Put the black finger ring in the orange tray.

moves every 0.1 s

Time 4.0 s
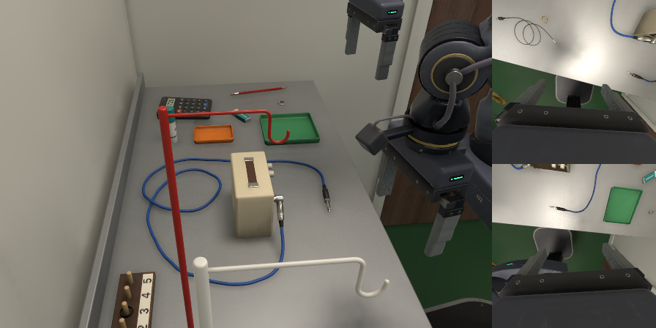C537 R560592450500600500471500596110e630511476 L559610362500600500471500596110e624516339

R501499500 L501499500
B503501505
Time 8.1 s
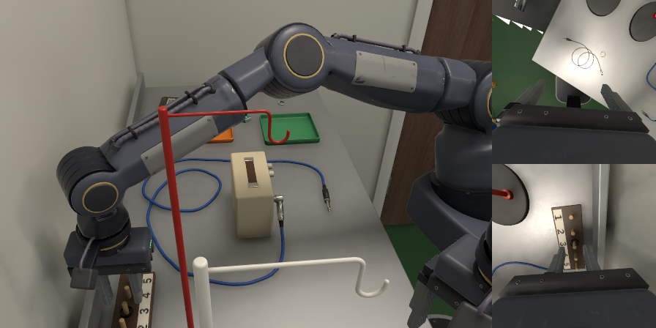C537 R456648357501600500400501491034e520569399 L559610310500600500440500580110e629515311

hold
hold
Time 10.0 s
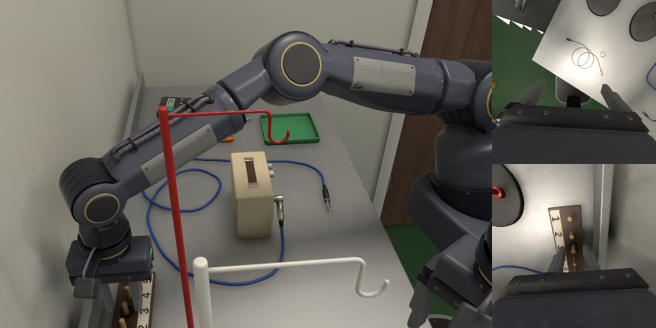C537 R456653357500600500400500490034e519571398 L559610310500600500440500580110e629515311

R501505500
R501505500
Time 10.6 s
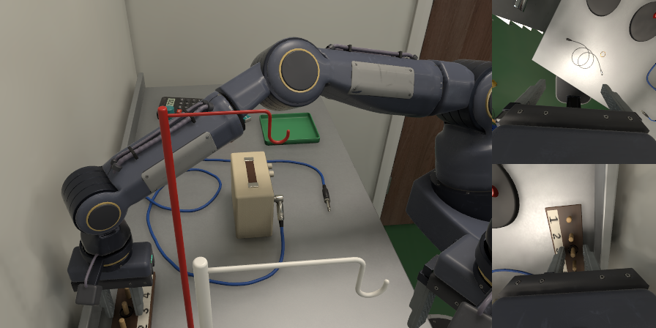C537 R456656357500600500400500490034e519573398 L559610310500600500440500580110e629515311

R502503500
R501499500
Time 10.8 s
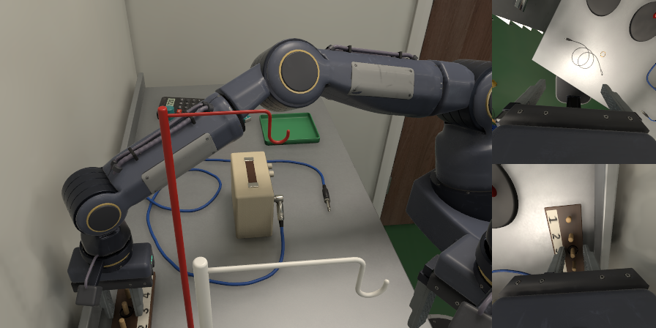C537 R456656357500600500400500490034e519573398 L559610310500600500440500580110e629515311

R502499500
hold
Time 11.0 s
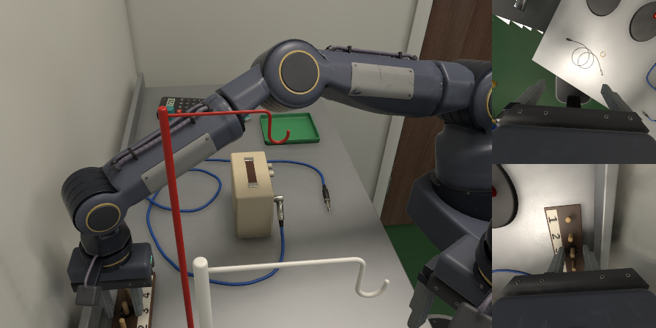C537 R456656357500600500400500490034e519573398 L559610310500600500440500580110e629515311

hold
hold
hold
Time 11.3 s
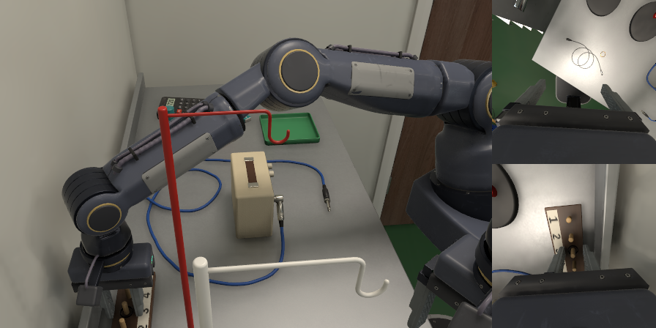C537 R456656357500600500400500490034e519573398 L559610310500600500440500580110e629515311

R501499500500500500492
hold
R502498500
hold
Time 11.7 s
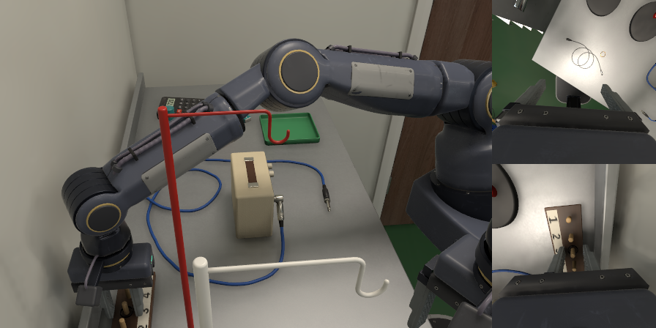C537 R456656357500600500400500490034e519573398 L559610310500600500440500580110e629515311

hold
R501499500
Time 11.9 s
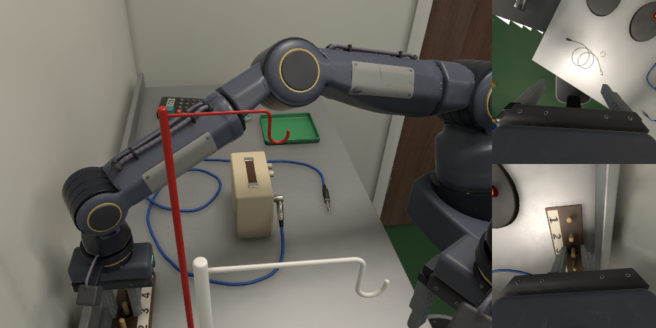C537 R456656357500600500400500490026e519573398 L559610310500600500440500580110e629515311

R501499500500500500487
hold
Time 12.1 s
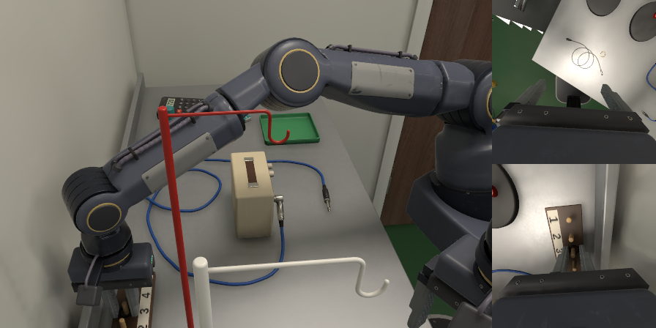C537 R456656357500600500400500490020e519573398 L559610310500600500440500580110e629515311

hold
hold
R501498500500500500493
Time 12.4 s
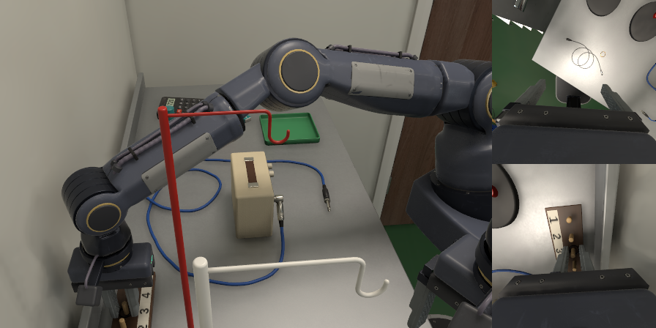C537 R456656357500600500400500490020e519573398 L559610310500600500440500580110e629515311

R501495500
R501490500500500501504
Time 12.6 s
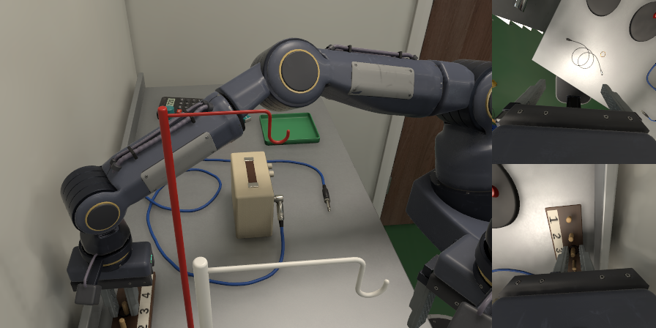C537 R456655357500600500400500490020e519573398 L559610310500600500440500580110e629515311

R502483500
R502478500500500500500
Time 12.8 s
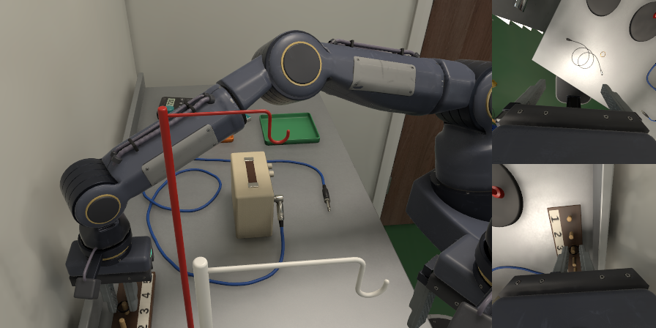C537 R456651357500600500400500490020e519571398 L559610310500600500440500580110e629515311

R502476500
R501477500
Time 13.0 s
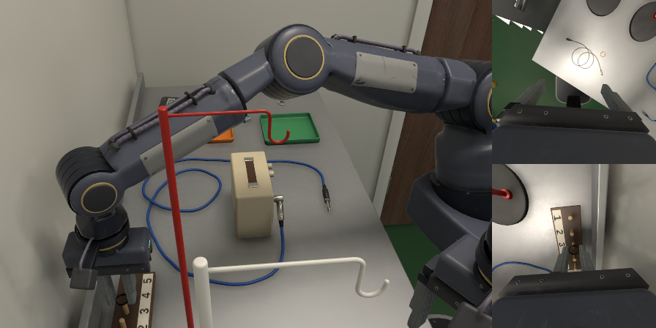C537 R456647357500600500400500490020e520569398 L559610310500600500440500580110e629515311

R501483500
hold
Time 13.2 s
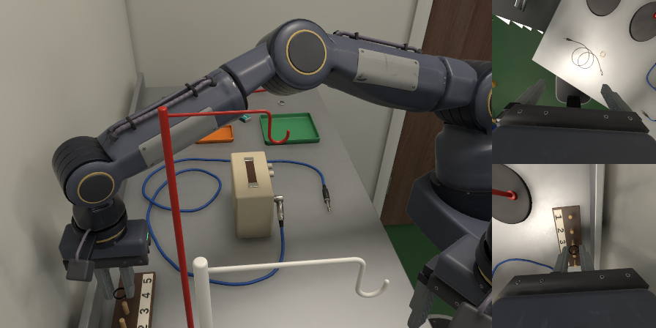C537 R456644357500600500400500490020e520567398 L559610310500600500440500580110e629515311

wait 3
R501499501
hold
hold
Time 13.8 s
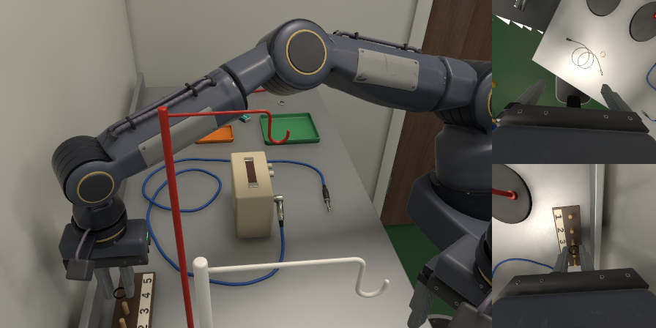C537 R456644357500600500400500490020e520567398 L559610310500600500440500580110e629515311

hold
R504497511
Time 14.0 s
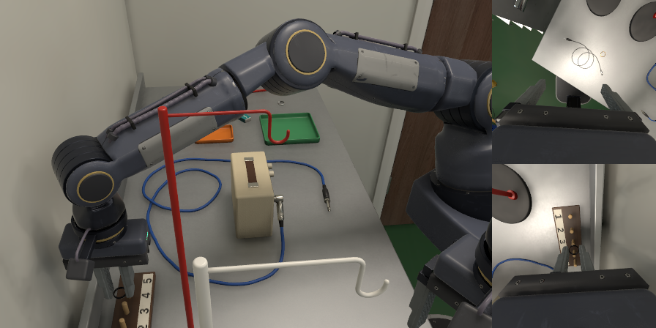C537 R456644357500600500400500490020e520567398 L559610310500600500440500580110e629515311

R506495523
R508494537
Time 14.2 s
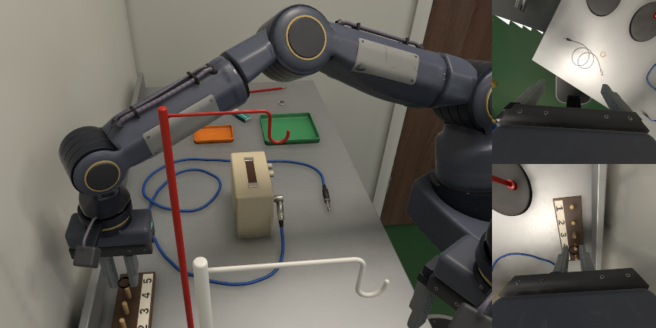C537 R457643363500600500400500490020e520563402 L559610310500600500440500580110e629515311

R510494544
R512495549
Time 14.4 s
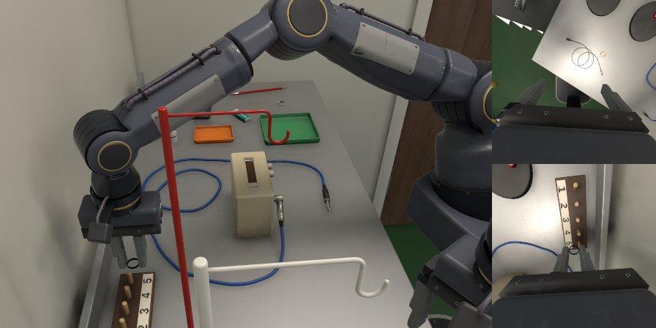C537 R459642372500600500400500490020e522558410 L559610310500600500440500580110e629515311

R512496552
R512497554
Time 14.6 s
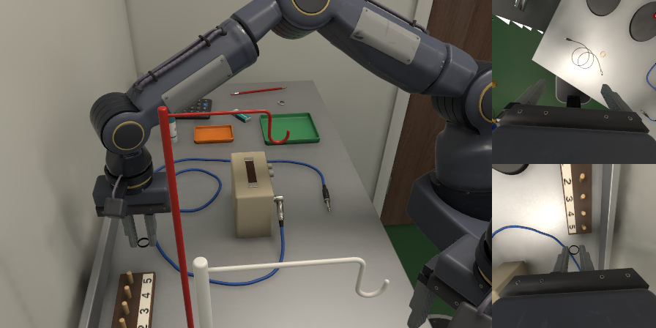C537 R461642383500600500400500490020e523553417 L559610310500600500440500580110e629515311

R512498553
R513498554
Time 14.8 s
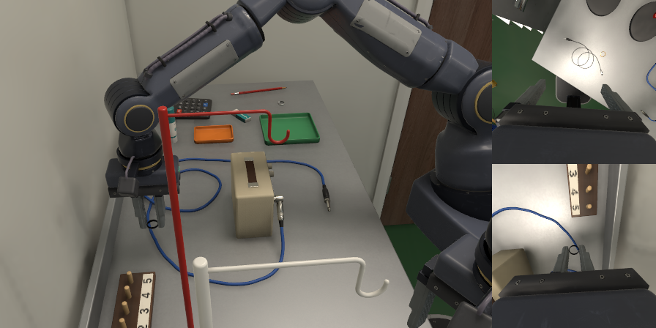C537 R463642394500600500400500490020e526549424 L559610310500600500440500580110e629515311

R513499554
R512499553
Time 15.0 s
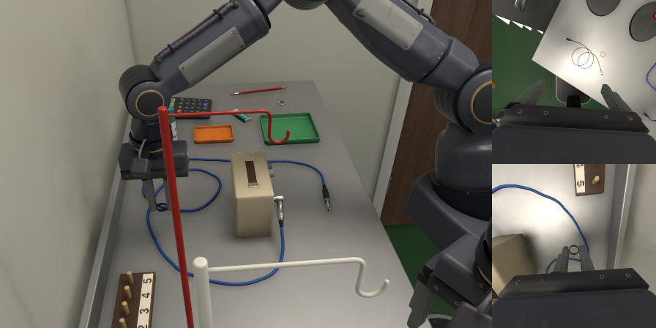C537 R465642405500600500400500490020e529546431 L559610310500600500440500580110e629515311

R512499554
R512498553
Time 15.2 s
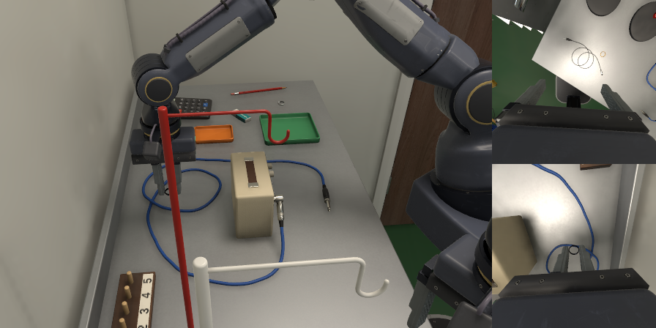C537 R467642416500600500400500490020e531544437 L559610310500600500440500580110e629516311

R512499553
R512499554
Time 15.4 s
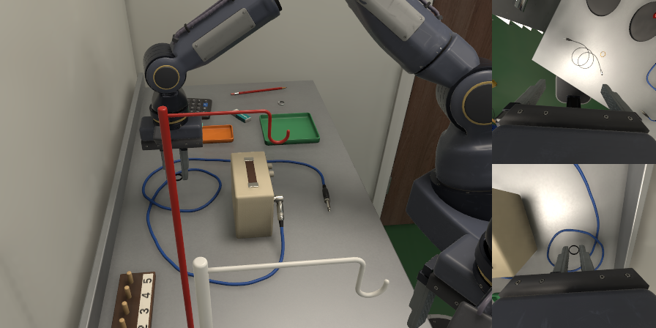C537 R469642427500600500400500490020e534543442 L559610310500600500440500580110e629516311

R512499554
R512498554
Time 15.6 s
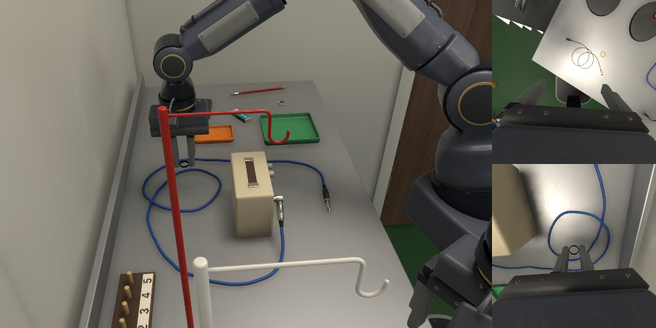C537 R471642439500600500400500490020e537542446 L559610310500600500440500580110e629516311

R512499553e513500524
R512499553
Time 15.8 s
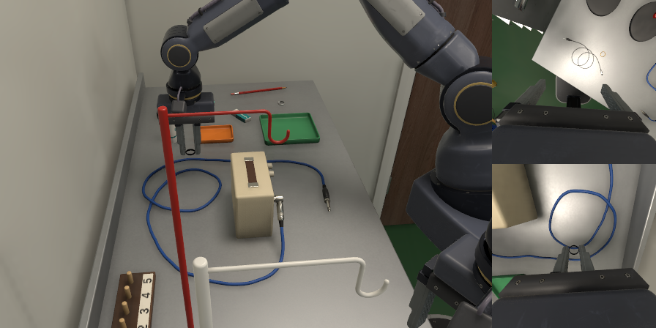C537 R474642450500600500400500490020e540541451 L559610310500600500440500580110e629515311

R513500554
R512501553
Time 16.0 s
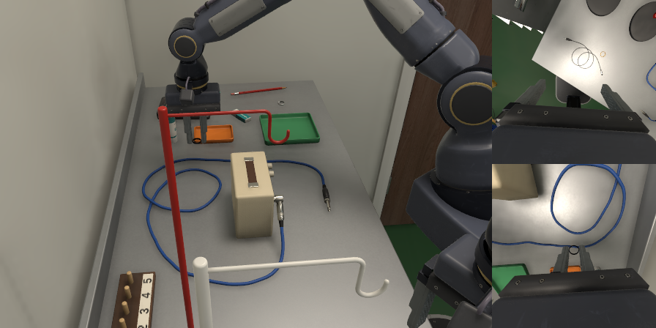C537 R476642461500600500400500490020e542542456 L559610310500600500440500580110e629515311

R512504553
R512509552
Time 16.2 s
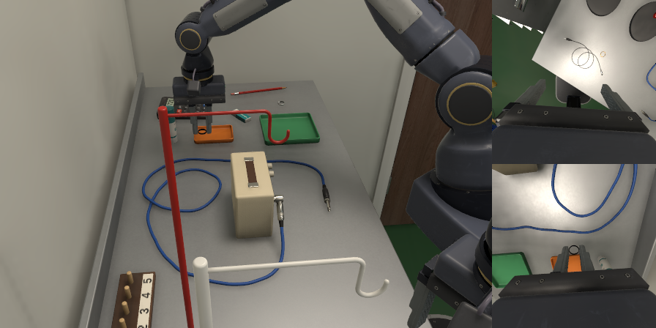C537 R478643472500600500400500490020e544543459 L559610310500600500440500580110e629515311

R511514550
R510518542
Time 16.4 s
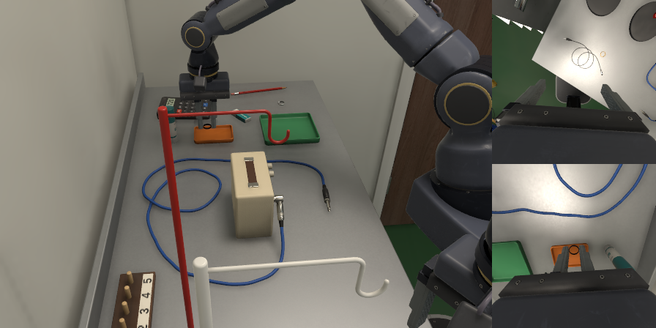C537 R480646482501600499400500490020e544546463 L559610310500600500440500580110e629515311

R509522536
R506520525
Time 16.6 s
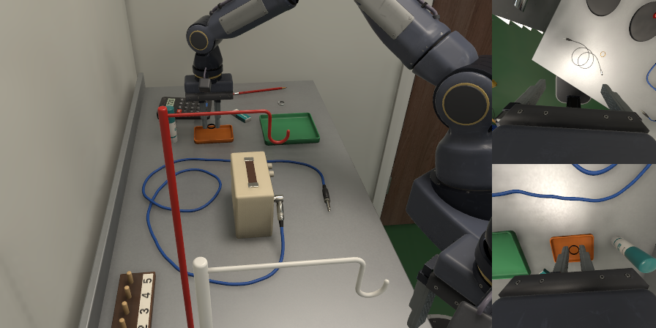C537 R481651488501600499400501490020e544550467 L559610310500600500440500580110e629515311

R504516516
R503509508
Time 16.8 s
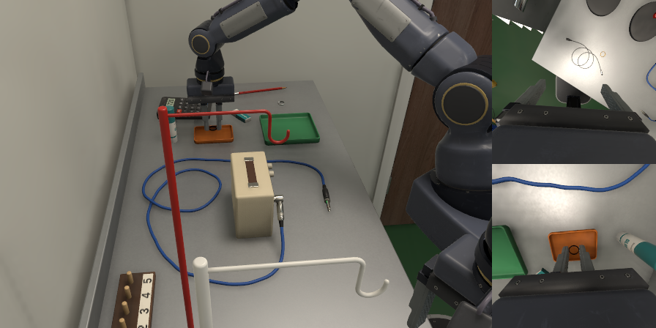C537 R482654491501600500400500490020e544553469 L559610310500600500440500580110e629515311

hold
hold
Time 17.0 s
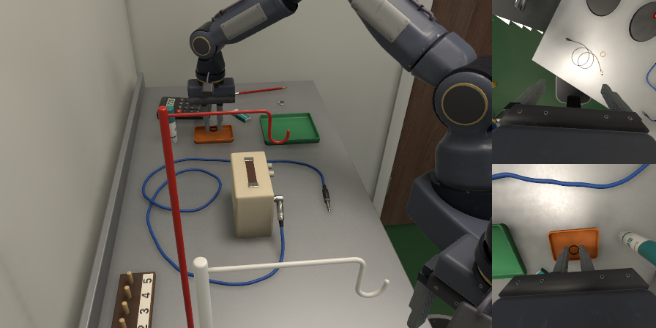C537 R482655491500600500400500490020e544554469 L559610310500600500440500580110e629515311

hold
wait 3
R500499499
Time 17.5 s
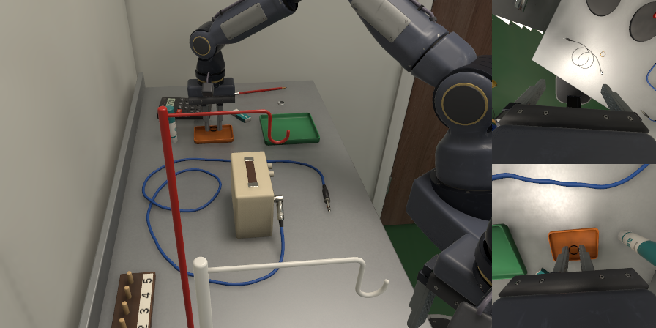C537 R482655491500600500400500490020e544554469 L559610310500600500440500580110e629515311

hold
R501499499
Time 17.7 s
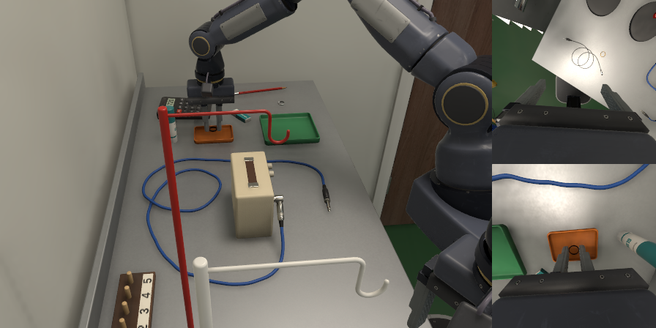C537 R481655491500600500400500490020e544554469 L559610310500600500440500580110e629515311

hold
hold
R501502499
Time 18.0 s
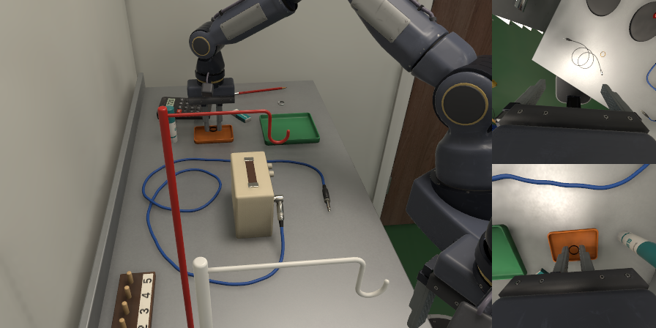C537 R481655491500600500400500490020e544554469 L559610310500600500440500580110e629515311

R501507499
R501509499
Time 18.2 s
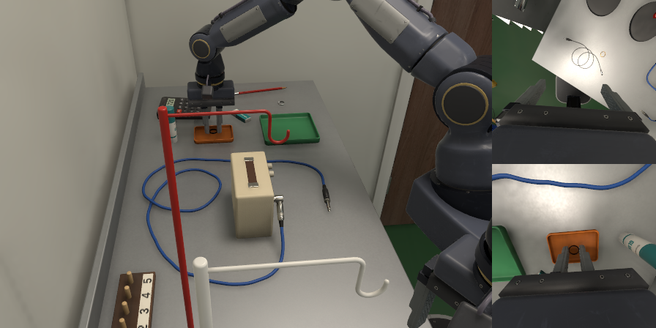C537 R481657491500600500400500490020e543555469 L559610310500600500440500580110e629515311

R501508499500500500514
R501504499500500501510
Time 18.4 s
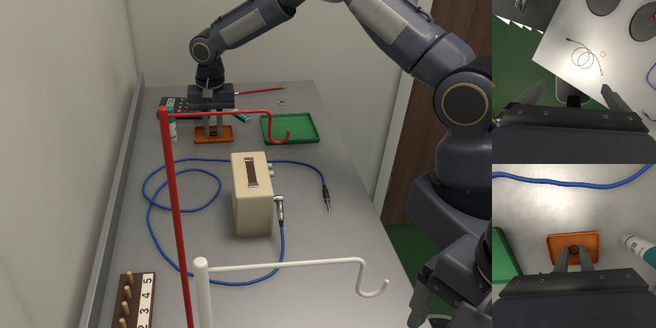C537 R481659491501600500400501490020e543556469 L559610310500600500440500580110e629515311

hold
R501499500500500500500
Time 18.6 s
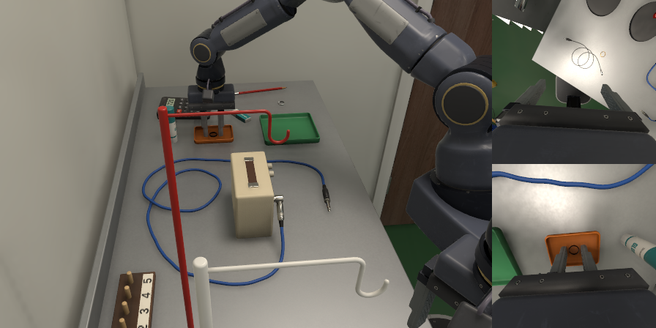C537 R481659491500600500400500490030e543556469 L559610310500600500440500580110e629515311

hold
hold
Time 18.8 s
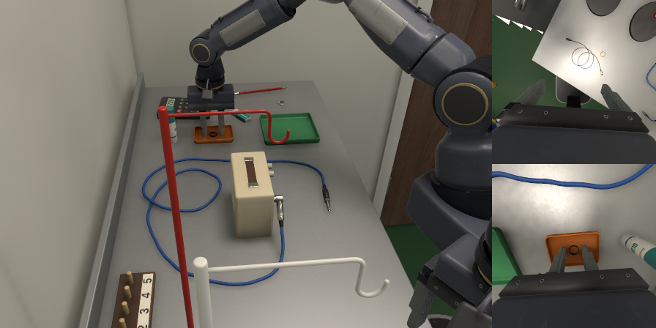C537 R481659491500600500400500490030e543556469 L559610310500600500440500580110e629515311

R501496500
R501485500
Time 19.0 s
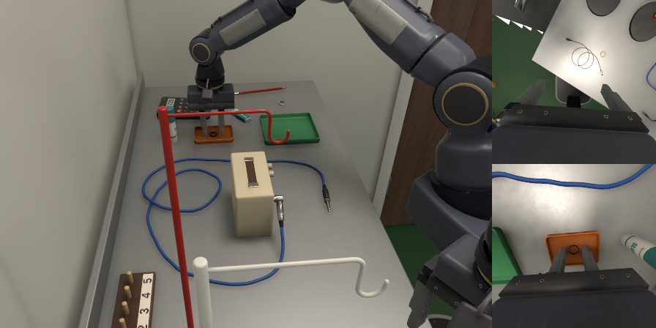C537 R481658491500600500400500490030e543556469 L559610310500600500440500580110e629515311

R501471500
R501457500
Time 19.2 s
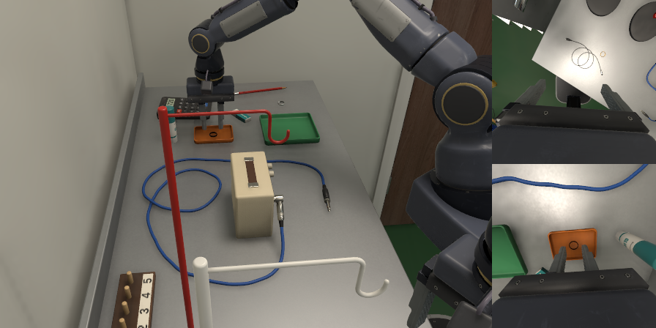C537 R481651491500600500400500490030e544553468 L559610310500600500440500580110e629515311

R501451499
R501457499
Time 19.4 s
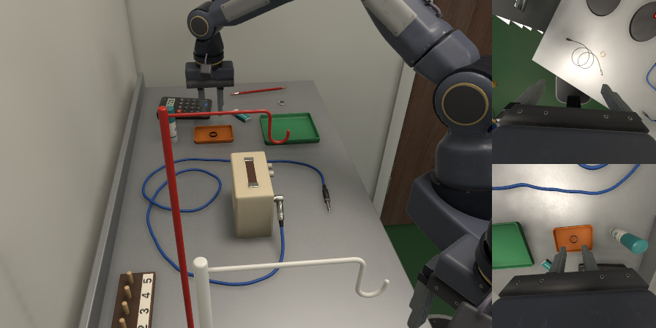C537 R481641491500600500400500490030e546548467 L559610310500600500440500580110e629515311

R501467500
R502482500
